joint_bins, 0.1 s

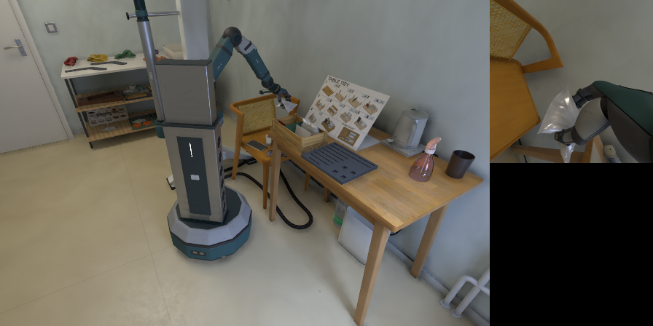R joints 48 33 113 -16 -25, 462 -449 799, -1 -37 -93, 87 -46 18, 48, tips 15 14 125, 23 77 126, 7 77 126. Torso joints 499. Base. Camera -1266 -480 1475, 82 15 -56, 17 -99 -2

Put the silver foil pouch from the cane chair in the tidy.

131 116 133 134 133 117 128 128 128 128 128 128 128 128 128 128 128 128 128
